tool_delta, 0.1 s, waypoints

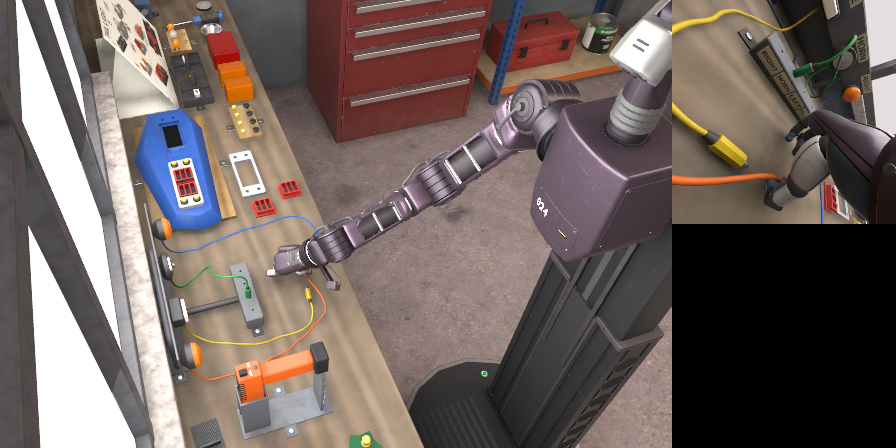R -69 1194 883, -4 93 37, -99 -1 -10, 34, tips 12 7 96, 12 71 98, 5 37 62, -8 34 56, -18 33 50. Base. Camera 2039, 3 75 66, 100 -3 0

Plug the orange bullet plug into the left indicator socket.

R497503502501500500513t498493504i501512504m500500500r500500500l500500500 B500500500
